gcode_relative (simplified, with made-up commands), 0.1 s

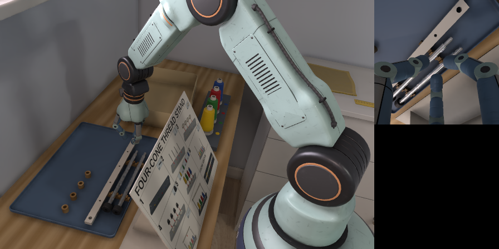R 476 -226 110, 6 0 -100, -97 -24 -6, 22, tips 0 -19 147, 16 9 146, -16 9 146. Base. Camera 185 462 751, 13 -78 -61, -96 -24 10

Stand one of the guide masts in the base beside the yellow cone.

G91 G1 X-3.5 Y18.9 Z-6.2 A0.6 B-0.2 C-2.8 S22.3
